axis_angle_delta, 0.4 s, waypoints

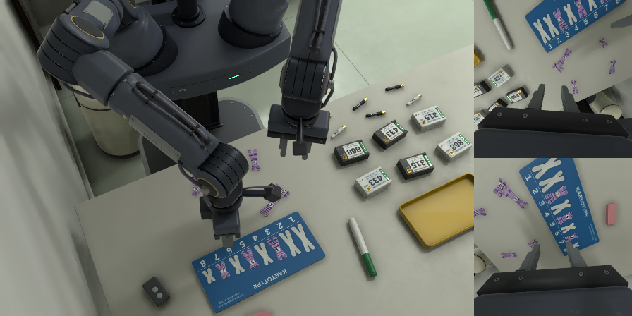R 589 -93 97, 0 0 -100, 97 -23 0, 52. L 497 85 151, 0 0 -100, -48 -88 0, 33. Camera 995 -188 1021, -51 15 -85, 32 95 -2

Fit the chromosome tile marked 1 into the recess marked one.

right position: -4.9 -3.8 5.8; rotation: 0.01 0.01 -1.00 24.1
left position: 1.6 -3.4 -8.1; rotation: 0.00 -0.01 -1.00 20.4
